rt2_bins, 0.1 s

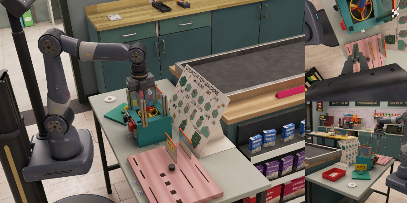R 435 -82 1057, 0 1 -100, 97 24 0, 19. Base. Camera 376 -1390 1805, 7 87 -50, 99 -12 -7

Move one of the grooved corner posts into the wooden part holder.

0 132 110 121 128 128 128 255 128 128 128
